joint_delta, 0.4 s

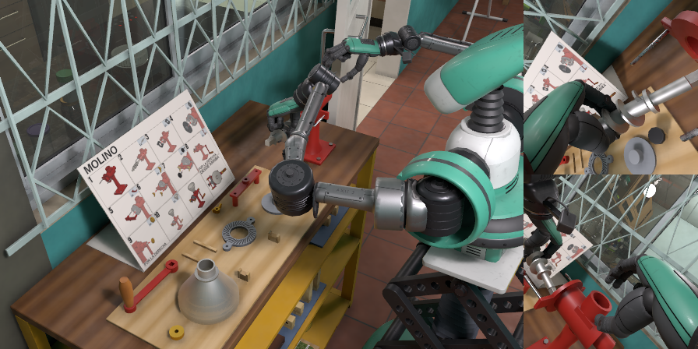R joints 63 80 -41 124 92 -31 2, 517 -178 284, 46 39 -80, 61 52 60, 50, tips 15 15 124, 24 79 125, 6 80 125, -10 40 66, -21 39 59. L joints 90 25 -71 101 47 -106 68, 537 57 180, -3 16 -99, -99 -14 1, 0, tips 17 -37 123, 28 -52 125, 9 -52 125, -10 -43 56, -22 -42 51. Torso joints 239. Base. Camera -166 1081 1024, 47 -63 -62, -80 -60 0

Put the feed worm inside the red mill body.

R500501500501501501500501t500500500i500500500m500500500r500500500l500500500 L502489500494499498502501t494473488i492515493m496514492r500501500l500500500 B500500500
